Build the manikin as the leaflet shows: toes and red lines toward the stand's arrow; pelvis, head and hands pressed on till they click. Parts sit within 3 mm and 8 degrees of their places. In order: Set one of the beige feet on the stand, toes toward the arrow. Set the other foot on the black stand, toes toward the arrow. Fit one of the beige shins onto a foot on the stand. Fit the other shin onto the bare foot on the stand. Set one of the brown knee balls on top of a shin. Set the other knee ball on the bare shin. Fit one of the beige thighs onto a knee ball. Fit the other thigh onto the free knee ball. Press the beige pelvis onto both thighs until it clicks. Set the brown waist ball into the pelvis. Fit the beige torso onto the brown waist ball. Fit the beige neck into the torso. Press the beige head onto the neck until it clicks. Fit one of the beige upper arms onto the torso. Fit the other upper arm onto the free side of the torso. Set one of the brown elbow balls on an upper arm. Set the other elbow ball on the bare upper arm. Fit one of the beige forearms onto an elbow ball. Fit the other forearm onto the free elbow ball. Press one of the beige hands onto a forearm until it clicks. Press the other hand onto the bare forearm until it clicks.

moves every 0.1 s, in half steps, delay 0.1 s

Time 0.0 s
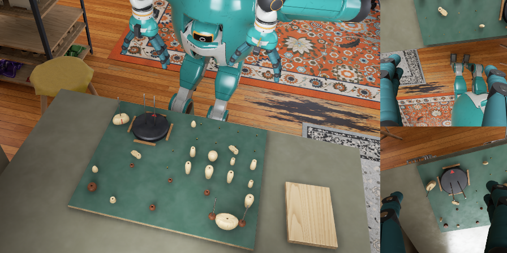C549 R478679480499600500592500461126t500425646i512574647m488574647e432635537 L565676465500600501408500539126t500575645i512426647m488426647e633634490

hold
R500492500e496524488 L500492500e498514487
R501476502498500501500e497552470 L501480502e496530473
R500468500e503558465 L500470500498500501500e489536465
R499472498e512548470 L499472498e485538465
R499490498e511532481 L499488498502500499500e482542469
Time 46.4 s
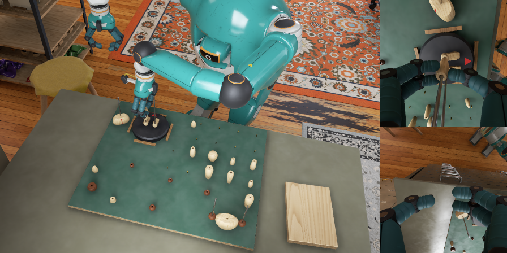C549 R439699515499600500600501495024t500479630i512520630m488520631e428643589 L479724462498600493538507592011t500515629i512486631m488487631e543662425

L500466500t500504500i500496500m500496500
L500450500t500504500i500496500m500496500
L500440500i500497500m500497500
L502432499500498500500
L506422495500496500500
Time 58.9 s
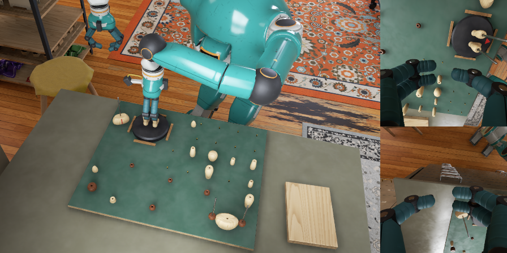C549 R439699515499600500600501495024t500479630i512520630m488520631e428643589 L488704433500600497505503600020t500519629i512482631m488482631e561653417

L506538399500464500500
L506540399500464500500
L502544401501464502500
L502546401501464502500
L504550404500464500500
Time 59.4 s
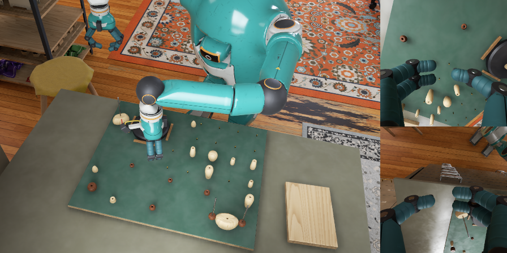C549 R439699515499600500600501495024t500479630i512520630m488520631e428643589 L489715405500600499470501595020t500519629i512482631m488482631e563659416

L503550407500466500500
L502552419501468502500
L501550435500474500500
L501544457500480500500
L500534478500486500500
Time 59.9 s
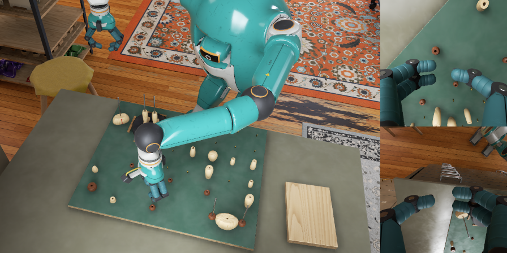C549 R439699515499600500600501495024t500479630i512520630m488520631e428643589 L490727384501600500445500584020t500519629i512482631m488482631e557666418

L500518491498492501500
hold
L500500500
hold
L500502500
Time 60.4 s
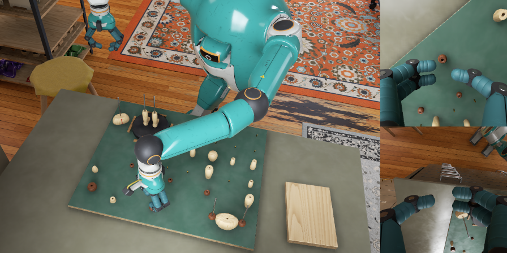C549 R439699515499600500600501495024t500479630i512520630m488520631e428643589 L491732381500600500440501580020t500519629i512482631m488482631e555668419

L500510500
L499522498
L499532498
L500538500502500499500
L502538499
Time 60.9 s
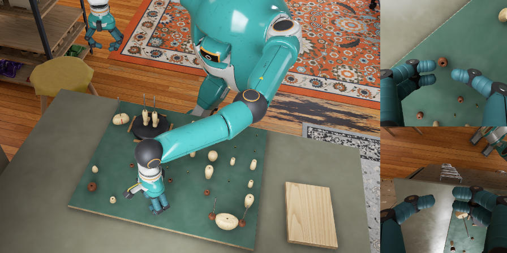C549 R439699515499600500600501495024t500479630i512520630m488520631e428643589 L490738381501600500440501580020t500519629i512482631m488482631e553672420

L500534500
L500526500
L500518500
hold
L500502500
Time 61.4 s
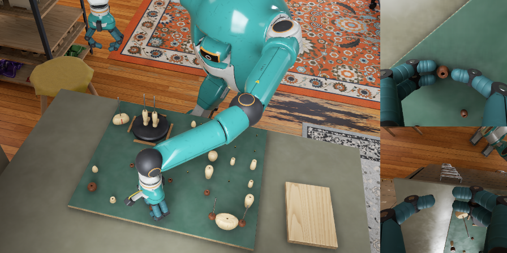C549 R439699515499600500600501495024t500479630i512520630m488520631e428643589 L491745381501600500440500580020t500519629i512482631m488482631e552675421

hold
hold
Lt500494500i500506500m500506500
hold
Li500506500m500506500
Lt500499500i500506499
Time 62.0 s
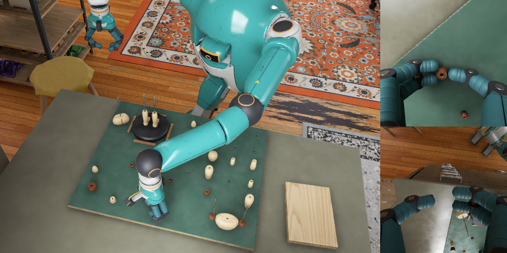C549 R439699515499600500600501495024t500479630i512520630m488520631e428643589 L491745381501600500440500580011t500515630i512486631m488486631e552675421

Lt500501499i500501499m500502499
Lt500498498i500501499m500503498
Lt500496497i500501498m500503497
Lm500503498
Li500503499m500503499
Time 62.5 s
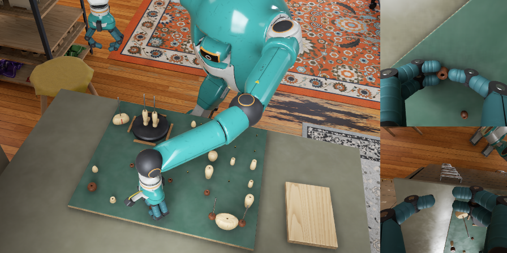C549 R439699515499600500600501495024t500479630i512520630m488520631e428643589 L491745381501600500440500580009t500515629i512488630m488488630e552675421

Lt500497499i500502500
hold
hold
L500496500
L500490500
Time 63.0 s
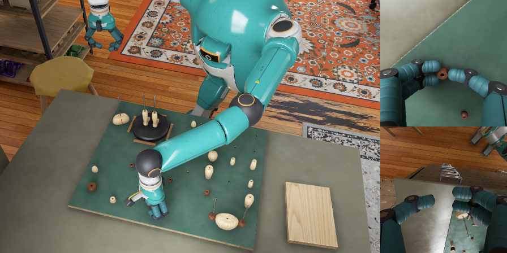C549 R439699515499600500600501495024t500479630i512520630m488520631e428643589 L491745381501600500440500580009t500515629i512488631m488488631e552675420

L499478503500504500500
L498470510500510500500
L500460527500516500500
L499452543500522500500
L498444559498530501500
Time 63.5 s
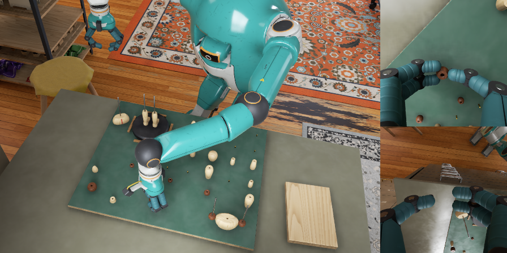C549 R439699515499600500600501495024t500479630i512520630m488520631e428643589 L490735387501600500450500586009t500515629i512488631m488488631e557670418

L498444572500534500500
L497444580500534500500
L497446580500534500500i500503499
L499450579500534500500t500496498m500504498
L498452581501534502500
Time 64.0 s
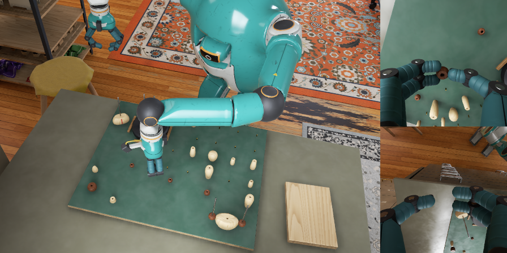C549 R439699515499600500600501495024t500479630i512520630m488520631e428643589 L490722406500600499477501597009t500515629i512489631m488488631e563663415

L496454582502534499500
L496456582502534499500e489472505
L496458582500534500500
L498458581500534500500
L497458584500536500500
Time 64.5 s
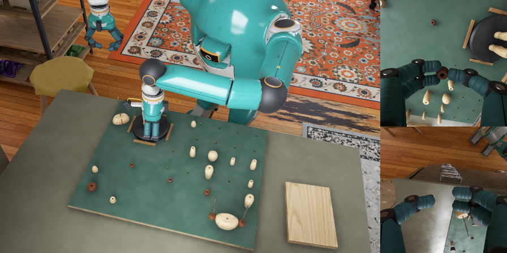C549 R439699515499600500600501495024t500479630i512520630m488520631e428643589 L489708431499600499513502599009t500514629i512489631m488488631e562655416

L497460584500536500500
L495466585500534500500
L495470585500532500500
L497478575500530500500
L498492559500526500500
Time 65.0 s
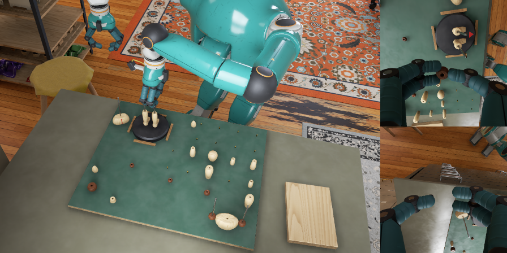C549 R439699515499600500600501495024t500479630i512520630m488520631e428643589 L488699454498600498544503590009t500514629i512489631m488488631e555650420

L499504538500520500500
L499512521500512500500
L500510509500506500500
hold
hold
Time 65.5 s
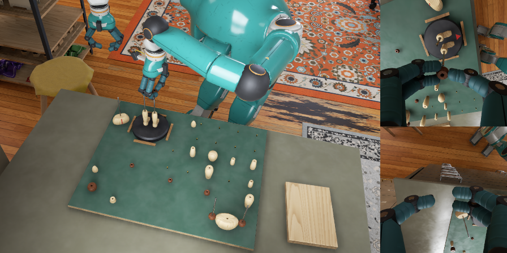C549 R439699515499600500600501495024t500479630i512520630m488520631e428643589 L488700460497600498553503585009t500514629i512489631m488488631e552651421

hold
L497504499504500503500
L496508500
L497510499502500504500
L498512501
L498510501
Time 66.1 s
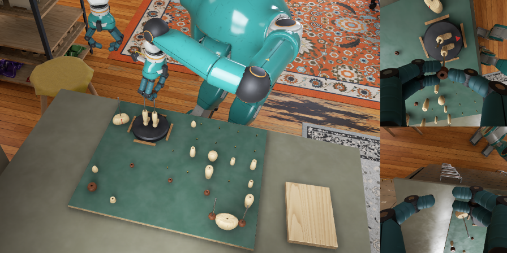C549 R439699515499600500600501495024t500479630i512520630m488520631e428643589 L487702459495600500553503585009t500514629i512489631m488488631e553653421

L501508502
L500506500
L500508500
L500510500
L500510500
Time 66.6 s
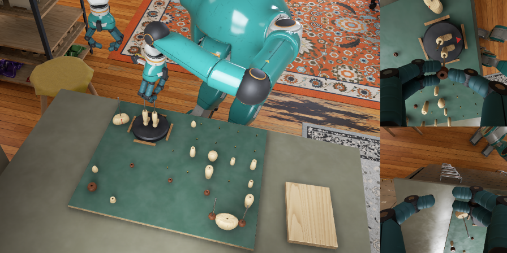C549 R439699515499600500600501495024t500479630i512520630m488520631e428643589 L487704460495600500553503585009t500514629i512489631m488488631e553654420

hold
L500502500
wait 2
L500502500i500504498m500505498
L500514500
L500528500
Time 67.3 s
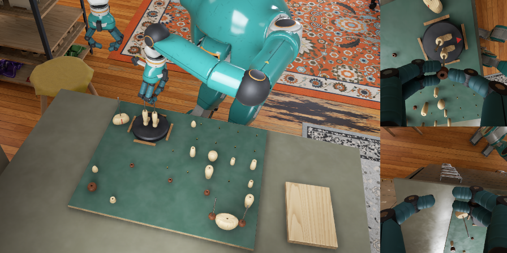C549 R439699515499600500600501495024t500479630i512520630m488520631e428643589 L487706460495600500553503585008t500514629i512489630m488488631e553655420

L500542500
L500550500
L500552500
L500548500
L500538500
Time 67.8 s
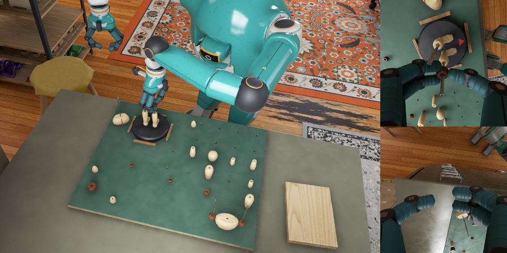C549 R439699515499600500600501495024t500479630i512520630m488520631e428643589 L487719460495600500553502585008t500514629i512489630m488488631e553662420

L500524500
L500512500
L500504500
hold
hold
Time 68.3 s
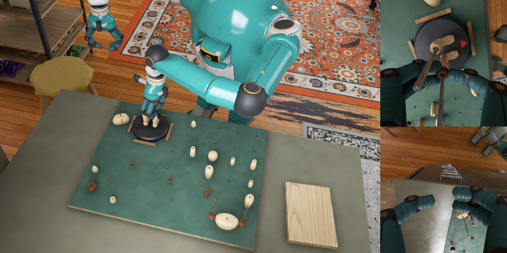C549 R439699515499600500600501495024t500479630i512520630m488520631e428643589 L487723460495600500553503585008t500514629i512489630m488488631e553664420

Lt500498499i500502499m500502499
L500496500t500500499i500501500m500501500
L500490500t500502500i500498500m500498500
L500482500t500503500i500497500m500497500
L500466500t500504500i500496500m500496500
L500450500t500504500i500494500m500495500
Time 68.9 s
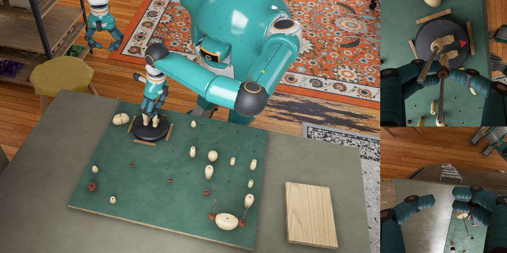C549 R439699515499600500600501495024t500479630i512520630m488520631e428643589 L487720460495600500553503585013t500517629i512487631m488486631e553662420

L500438500t500501500
L501432497500498500500
L505428491500492500500
L513432480502484499500
L529460459502476499500
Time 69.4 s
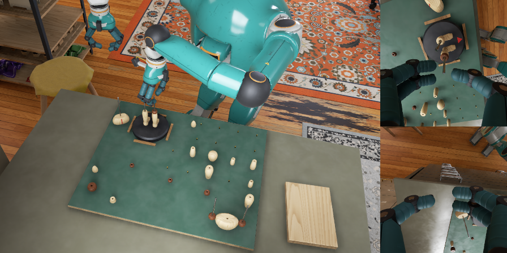C549 R439699515499600500600501495024t500479630i512520630m488520631e428643589 L488702458495600500550503587020t500519629i512482631m488482631e555653420

L545494438501468497500
L553516427501464497500e570504474
L552524425502464499500e573506477
Re503494501 L551528428504464498500e573508484
L551530428501462497500
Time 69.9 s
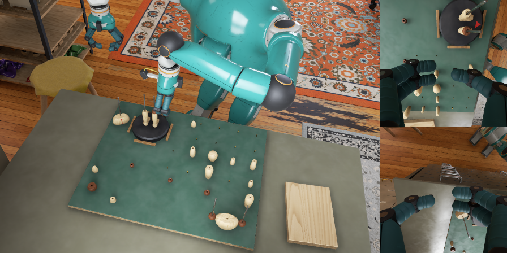C549 R439699515499600500600501495024t500479630i512520630m488520631e428643589 L500703440496600500520501598020t500519629i512482631m488482631e574653413

L550534426501462497500
L549536429501464497500
L548534430501464497500
L549536431501464497500
L550540430499464498500
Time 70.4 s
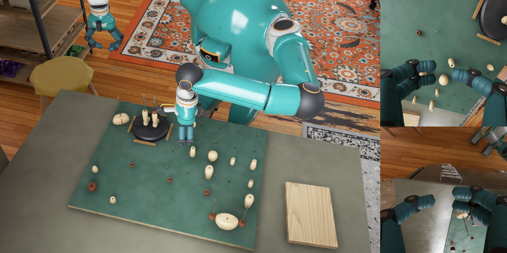C549 R439699515499600500600501495024t500479630i512520630m488520631e428642589 L513711422498600501488499599020t500519629i512482631m488482631e588656411

L549542429500464500500
L547544432500464500500
L545548433501464497500
L540548442499468498500e529506504
L532546453499472498500
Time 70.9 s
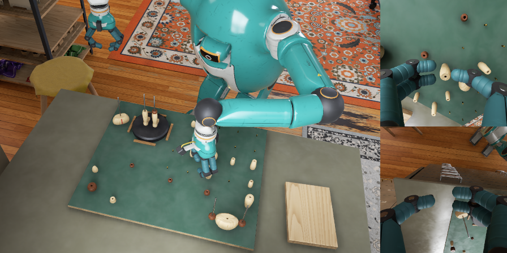C549 R439699515499600500600501495024t500479630i512520630m488520631e428642589 L528724402500600501452499588020t500519629i512482631m488482631e602660412

L521540470499478498500
L511530486500486500500
L504516496
hold
L500500500
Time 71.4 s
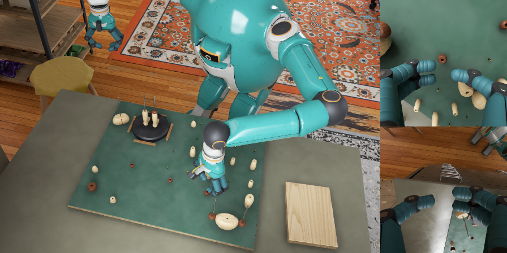C549 R439699515499600500600501495024t500479630i512520630m488520631e428642589 L532733396500600501440500580020t500519629i512482631m488482631e603662412

hold
L500502500499498498500
L500510500
L499520498
L499532498
L500538500
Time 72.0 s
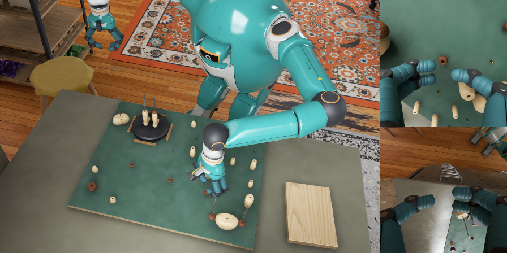C549 R439699515499600500600501495024t500479630i512520630m488520631e428642589 L532736395501600500439501579020t500519629i512482631m488482631e602664412

L500536500
L500532500
L500524500
L500516500
L500508500
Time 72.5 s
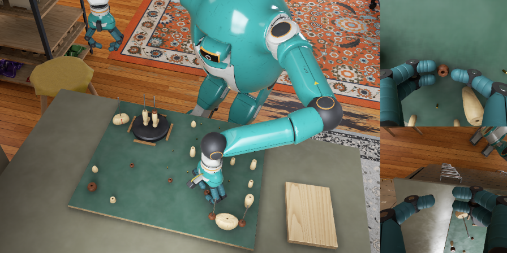C549 R439699515499600500600501495024t500479630i512520630m488520631e428642589 L532744396501600500439501579020t500519629i512482631m488482631e602667412

hold
hold
L500500500t500495501i500504500m500505500
Lt500494501i500505500
Li500505500m500506500
Lt500496500i500505500m500506500
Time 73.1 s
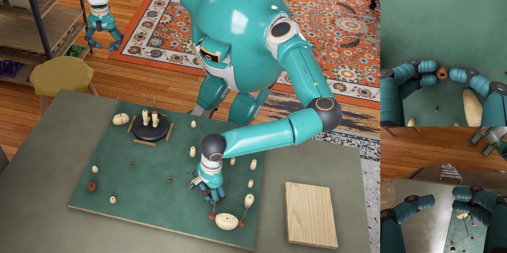C549 R439699515499600500600501495024t500479630i512520630m488520631e428642589 L532745396501600500439501579012t500515630i512485631m488485631e602667412

Lt500501499i500501499m500501499
Lt500499498i500501499m500502498
Lt500497497i500503498m500503497
hold
Lt500496498m500503499
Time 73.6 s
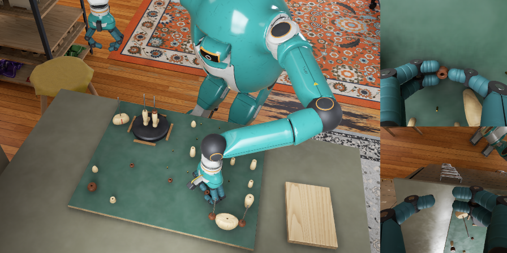C549 R439699515499600500600501495024t500479630i512520630m488520631e428642589 L532745396501600500439501579010t500514629i512487630m488488630e602667412

hold
hold
L500496500i500503499
L498490501m500503499
L495478503500504500500
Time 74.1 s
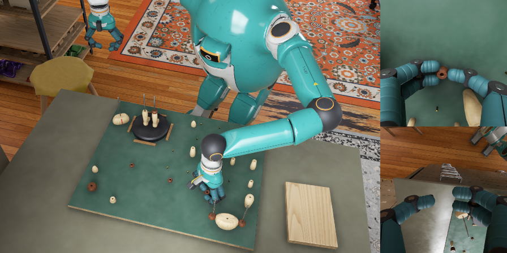C549 R439699515499600500600501495024t500479630i512520630m488520631e428642589 L532744396501600500439501579009t500514629i512487630m488488630e602667412

L489468505500510500500
L470458512500518500500
L449452519500524500500
L430448526500528500500
L420448528498530501500e434486497
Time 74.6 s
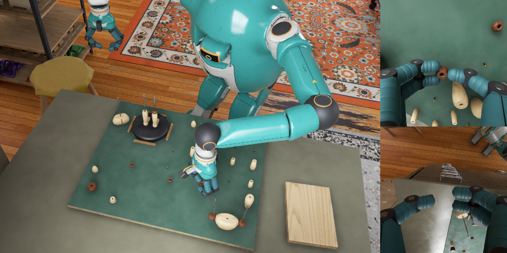C549 R439699515499600500600501495024t500479630i512520630m488520631e428642589 L523734399501600500452500588009t500514629i512487630m488488630e594664411

L416448533499532503500e424484500
L417448539501534502500
L420450546501534502500
L423450552498534501500
L430450561498536501500
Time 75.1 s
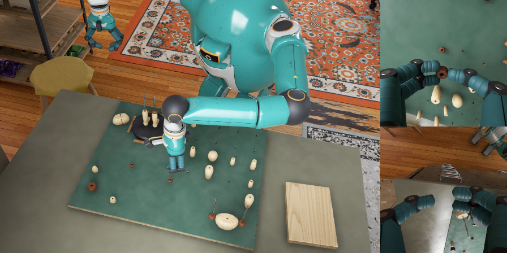C549 R439699515499600501600501495024t500479630i512520630m488520631e428643589 L501719410499600500482500598009t500514629i512487630m488488630e573661413

L436452570499536503500
L446454576499536503500
L456456582499536503500i500504498
L466458588499534503500
L473462594498534501500
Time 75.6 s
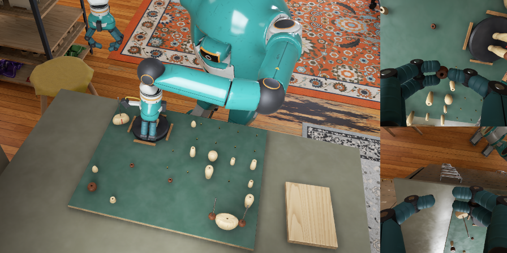C549 R439699515499600500600501495024t500479630i512520630m488520631e428643589 L485707431497600499517501599009t500514629i512487630m488488630e558656418

L480466595498534501500t500497499i500503498
L485470597500532500500t500498499m500502499e462474523
L489480590500530500500e464480522
L491490576499526503500
L495506549501520502500
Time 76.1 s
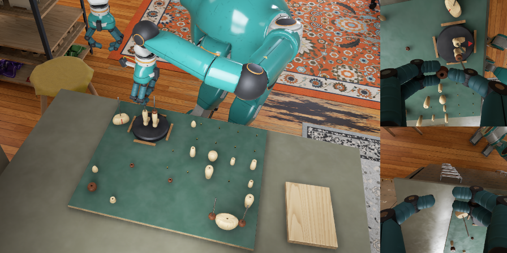C549 R439700515499600501600501495024t500479630i512520630m488520631e428643589 L481699456496600499545503589009t500514629i512488630m488488630e548651424

L495510525500514500500
L497512508500508500500
L499504503
hold
hold
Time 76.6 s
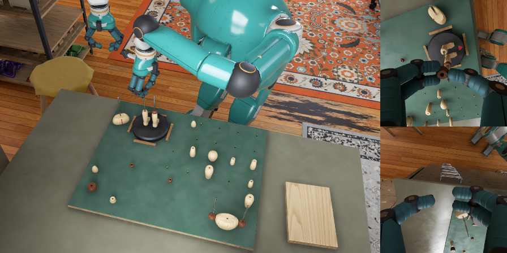C549 R439699515499600500600501495024t500479630i512520630m488520631e428643589 L480700461495600499554503584009t500514629i512488630m488488630e546652425

hold
L497504499501500497500
L496508500
L496512502499500498500
L496510502499500498500
L498508501
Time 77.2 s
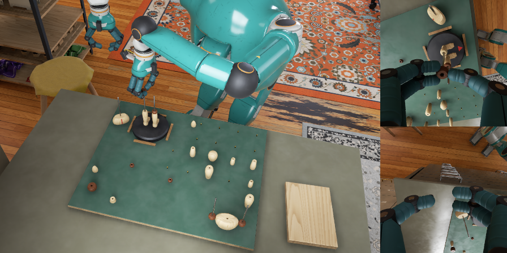C549 R439699515499600500600501495024t500479630i512520630m488520631e428643589 L479702462497600499554502584009t500514629i512488630m488488630e545653425

L500508500
L500508500
L500508500
L500508500
L500508500
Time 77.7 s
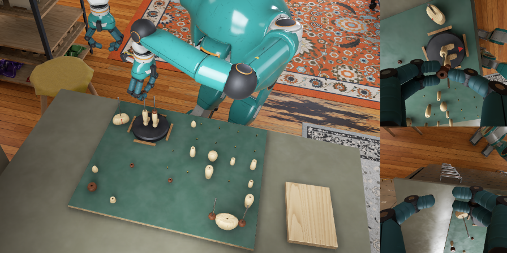C549 R439699515499600500600501495024t500479630i512520630m488520631e428643589 L479704462497600499554502584009t500514629i512488630m488488630e545654425

L500506500
hold
hold
hold
L500506500
L500520500
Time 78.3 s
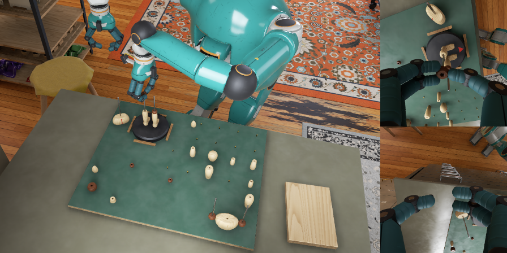C549 R439699515499600500600501495024t500479630i512520630m488520631e428643589 L479706462497600499554502584009t500514629i512488630m488488630e545655425

L500536500
L500548500
L500552500
L500552500
L500542500
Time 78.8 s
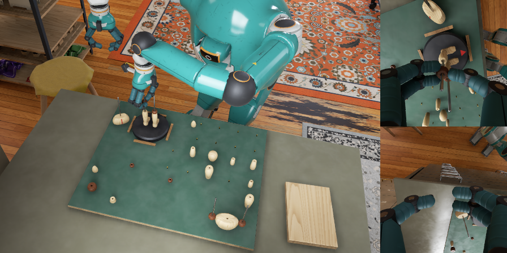C549 R439699515499600500600501495024t500479630i512520630m488520631e428643589 L479717462497600499554502584009t500514629i512488630m488488630e545662424

L500532500
L500520500
hold
hold
hold
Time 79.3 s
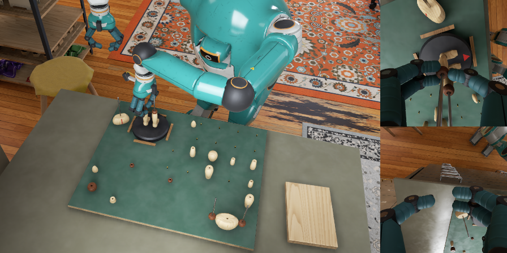C549 R439699515499600500600501495024t500479630i512520630m488520631e428643589 L479723462497600499554502584009t500514629i512488630m488488630e545664424

L500498500t500498500i500501500m500501500
L500496500t500499500i500501500m500501500
L500490500t500502500i500498500m500498500
L500482500t500503500i500497500m500497500
L500466500t500504500i500496500m500496500
L500450500t500508500i500492500m500491500
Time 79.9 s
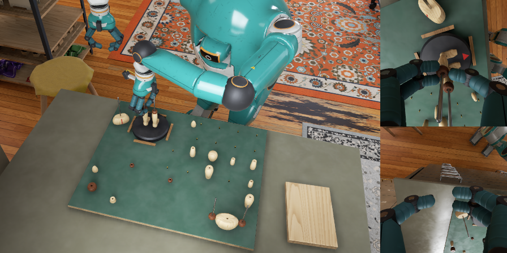C549 R439699515499600500600501495024t500479630i512520630m488520631e428643589 L479720462497600499554502584014t500517630i512485630m488486631e545662424

L500442500i500493500
L502436499500498500500
L507428492500494500500
L517426485501490497500i500499500
L541454462501484497500i500499500
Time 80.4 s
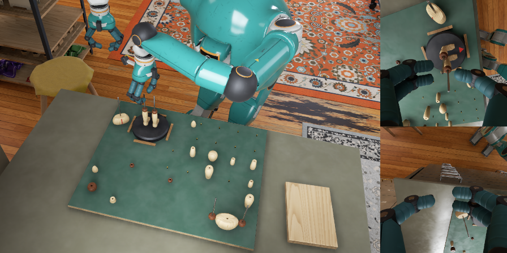C549 R439699515499600500600501495024t500479630i512520630m488520631e428643589 L480702460497600499551502586029t500524630i512478631m488478631e547652424

L563490442502478499500
L574512432502476499500
L574520432501476497500e588504465
L572524433501476497500
L571526436499476498500
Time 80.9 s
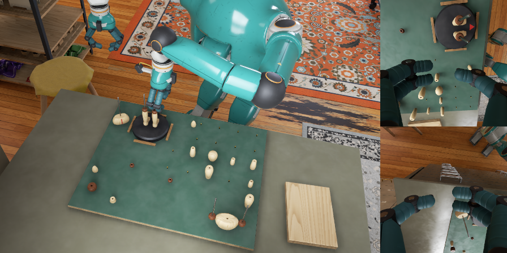C549 R439699515499600500600501495024t500479630i512520630m488520631e428642589 L498701444498600500532501595030t500524630i512477631m488478631e569653414

L571532436499476498500
L568532435502476499500
L568534435502476499500
L569538437501476497500
L566542440501478497500e573500504
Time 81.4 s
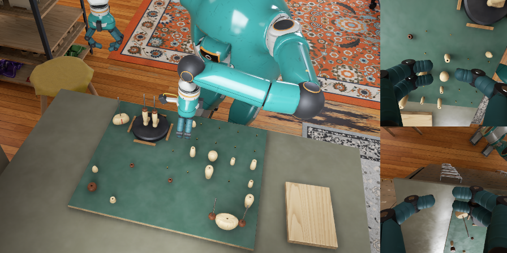C549 R439699515499600500600501495024t500479630i512520630m488520631e428642589 L517710426499600500509500600030t500524630i512477631m488478631e593656411

L563542442499478498500
L555544448499480498500
L544544458499482498500
L529538472500486500500
L515530486500492500500
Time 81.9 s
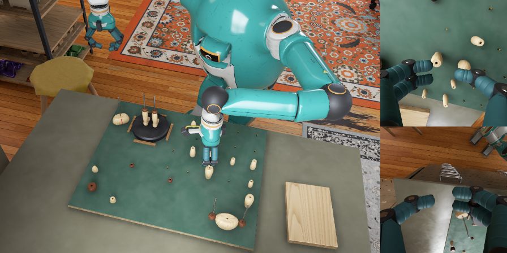C549 R439699515499600500600501495024t500479630i512520630m488520631e428642589 L532722412501600500490500599030t500524630i512477631m488478631e606658413

L504518496500496500500
hold
hold
hold
L500510500
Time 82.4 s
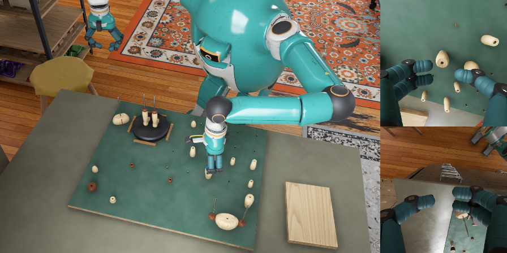C549 R439699515499600500600501495024t500479630i512520630m488520631e428642589 L533725411501600501487500599030t500524630i512477631m488478631e607658413

L500522500
L500532500
L499536498
L502538499
L502534499
